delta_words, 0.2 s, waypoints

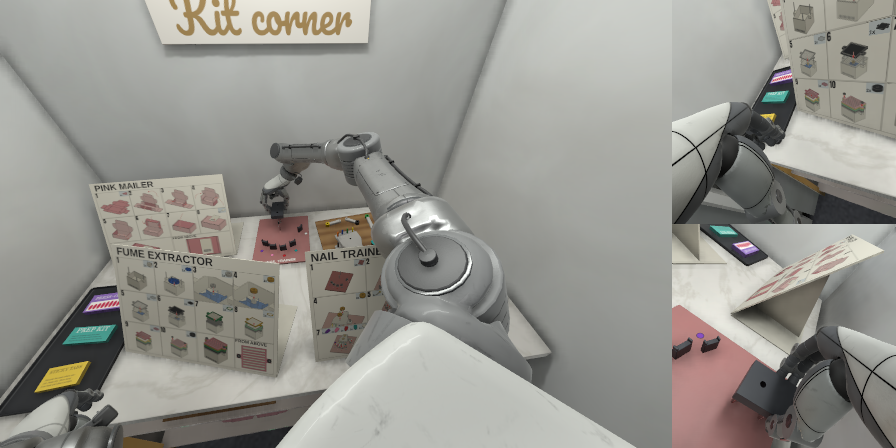R -239 560 732, 0 100 0, -99 0 -13, 42, tips 14 22 134, 26 79 135, 7 80 135, -11 46 60. L -411 527 58, 0 100 0, 80 0 -61, 104, tips 9 10 133, 25 -112 135, 6 -113 135, -11 -113 131. Base. Head -53 41. Camera 660, 0 66 75, 100 0 0

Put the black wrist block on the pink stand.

R down 1 near 1 tipaway 0 close 14t503535489i498481495m499483494r500499500 L right 0 tipaway 0 B500500500 E501500
